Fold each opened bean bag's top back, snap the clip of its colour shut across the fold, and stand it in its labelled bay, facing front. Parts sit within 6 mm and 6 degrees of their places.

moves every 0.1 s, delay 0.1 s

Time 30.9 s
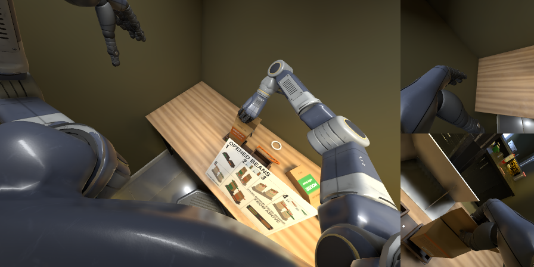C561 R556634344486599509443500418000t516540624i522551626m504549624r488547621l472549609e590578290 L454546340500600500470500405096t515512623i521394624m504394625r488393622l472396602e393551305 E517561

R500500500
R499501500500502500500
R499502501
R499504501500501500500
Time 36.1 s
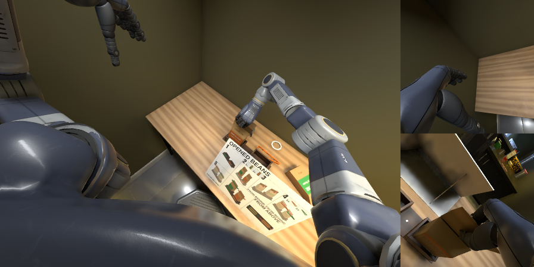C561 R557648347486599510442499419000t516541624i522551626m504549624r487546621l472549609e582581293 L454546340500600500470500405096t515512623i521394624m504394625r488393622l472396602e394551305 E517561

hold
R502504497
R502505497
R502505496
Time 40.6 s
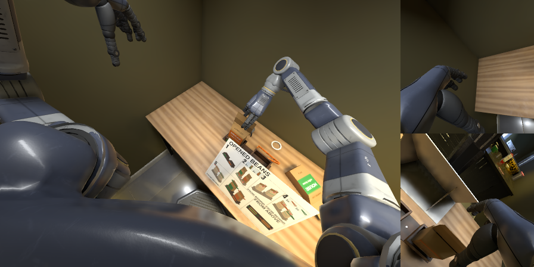C561 R560631345486599509442499419096t515488623i523606624m506606626r490540566l479539560e591576290 L454546340500600500470500405096t515512623i523395624m505394625r487435615l474422609e393551305 E517561

Lr502525452l505540452
Lr501504474
Ll500499483
Ll501500498
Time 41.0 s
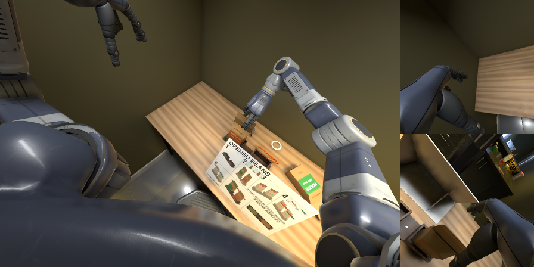C561 R560631345486599509442500419096t515488623i523606624m506606626r490540566l479539560e591576290 L454546340500600500470500405096t515512623i523394624m506394625r490460567l478462562e393551305 E517561

Lr500500499l501500498 B498497500
B492486501
B484472501
Ll500499499 B478462501
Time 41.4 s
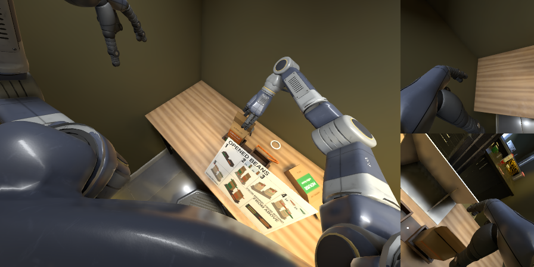C561 R561631343487599509442499419096t515488623i523606624m506606626r490540566l479539560e593576288 L455547339501600499470499405096t515512623i523394624m506394625r490460566l479461560e394551304 E518560

B476458500
B478460500
B482468501
B490482501
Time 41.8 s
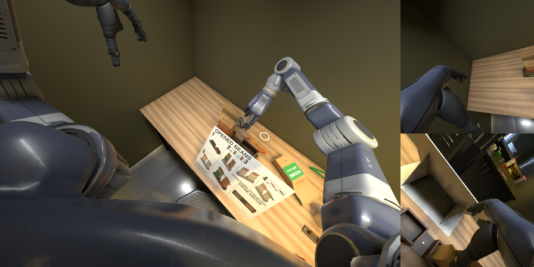C560 R559630345485598510442500419096t515488623i523606624m506606626r490540566l479539560e589576292 L454545340499600501470500405096t515512623i523394624m506394625r490460566l479461559e391551308 E517561

hold
hold
hold
hold
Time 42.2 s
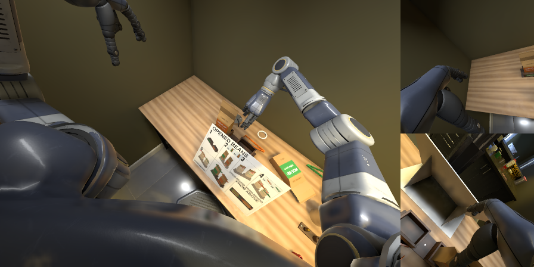C561 R560631345486599509442499419096t515488623i523606624m506606626r490540566l479539560e592576289 L454547340501600499470499405096t515512623i523394624m506394625r490460566l479461559e395551304 E517561

hold
hold
hold
hold
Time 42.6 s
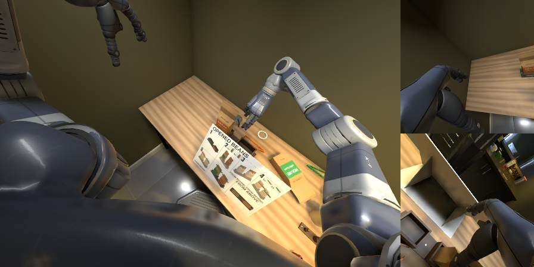C560 R560630345486598510442500419096t515488623i523606624m506606626r490540566l479539560e591576290 L454546340500600500470500405096t515512623i523394624m506394625r490460566l479461559e392551306 E517561

hold
hold
R504499503500507500500t500508501i500492501m500492500 L504501507498495496500t500492501i500511501m500508500e500496499
R510499508500515500500t500512501i500488501m500488500 L509501516495489492500t500488501i500515501m500512500e500493499
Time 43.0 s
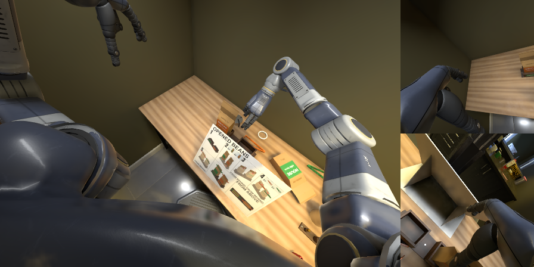C561 R561630345487599510439499421096t515490624i523603625m506604626r490540566l479539560e592576289 L455546341503600498473499404096t515510624i523398625m506396625r490460566l479461559e394550304 E517561

R514500514501522500500t500513501i500487501m500489500 L513503524493483488500t500488501i501513500m500512500e506499508
R515501518501526500500t500513500i500489500m500488500 L515505530492480485500t500488500i501511500m500512500
R515503519501528500500t500512500i500489500m500488500 L514508532491479484500t500487500i500512500m500512500
R514503518501529499500t500510500i500490500m500488500 L512510530491478484500t500488500i500512500m500512500
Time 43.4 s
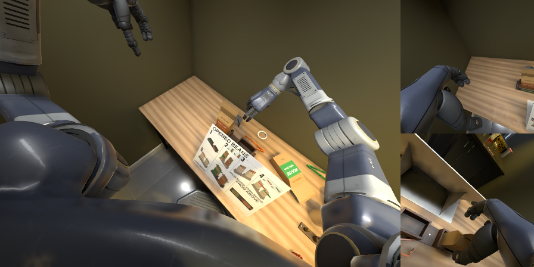C561 R567632354491599515414500449065t515507624i523586626m506588626r490540566l479539560e594577288 L461549354525596490499489401064t515493624i524416625m506413625r490460566l479461559e397552309 E517561

R513503516501529499500t500509500i500489500m500488500 L511512526491478483500t500488500i500512500m500512500
R513504513501529500500t500510500i500489500m500488500 L510513522491478483500t500489500i500507500m500512500
R513506511501529500500t500510500i500488500m500488500e513508486 L510515519491478484500t500490500i500505500m500507500
R513507511501529499500t500509500i500494500m500494500 L510517517491478484500t500498500i500504500m500505500
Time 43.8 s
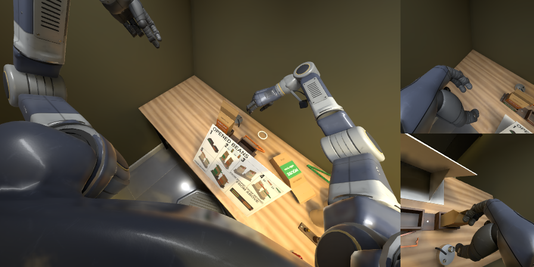C561 R573634361500599517400501491038t515519624i523572626m506573626r490540566l479539560e599581282 L467555365552585489527471408037t515479624i524427625m506427625r490460566l479461559e401558313 E517561

R512509510501529499500t500508500i500494500m500494500 L510520514491478483500t500497500m500503500e505522502
R511510508501529500500t500503499i500496499m500496499 L509522512491477483500t500498499e504523500
R510511506501529500500t501514496i499489497m500490497r500501498l500500498 L507524509491477484500t501490498i499505499m500505498r500499498l500500498e502525497
R510512504501529500500t500502499i500498499m500498499r500501500l500499500 L507525505491478484500t500498500i500501500m500501500r500499500l500501500
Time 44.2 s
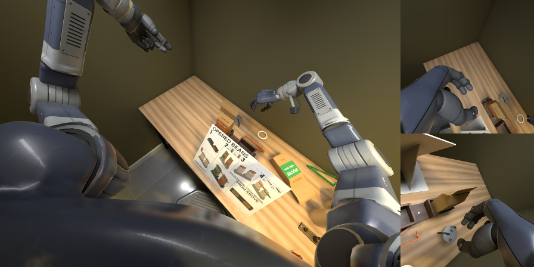C561 R579639365509598515409502540016t515531622i523562624m506563624r490540565l479539559e604586274 L472565372576565502547447429026t516473623i523433625m506432624r490460565l479461558e402568313 E517561

R509513502501529499500t501510498i500496499m500496499r500501498l500500499 L506527502490478483500t500495499i500503499m500503499r500500499l500500499
R509514501501529499500t500495502i501505501m500504501r500500501l500500501 L506529500490478483500t499504501i500497500m500498501r500500501l500500501
R508515500501529500500t500501500i500500501m500499500r499500500l500501500e505507487 L505531497491478484500
R508517498501530500500t499494502i500504501m500503501r500500501l500500501 L505533495491478484500
